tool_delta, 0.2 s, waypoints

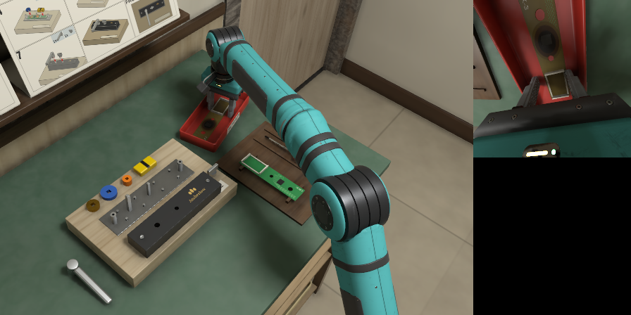R 32 975 1032, 0 100 0, -91 0 42, 52. Base. Camera 992, 6 75 66, 100 -8 0

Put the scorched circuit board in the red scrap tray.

R500500473 B500500500
